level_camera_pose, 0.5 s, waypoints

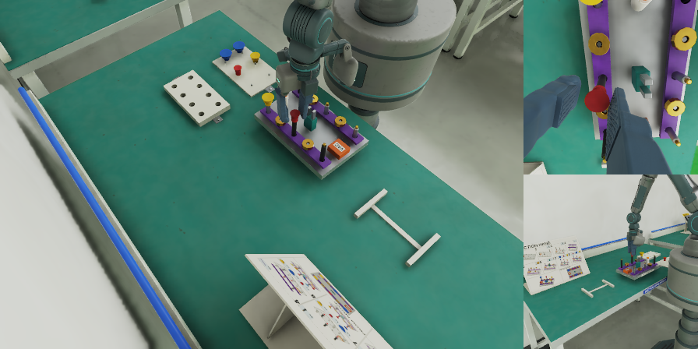R 73 688 628, -1 100 0, 94 1 33, 34. Base. Camera 1652, -3 84 54, 100 3 0
R518672407499600500594501533034 B500500500

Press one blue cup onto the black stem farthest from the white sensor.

R515665412499600500596501528052
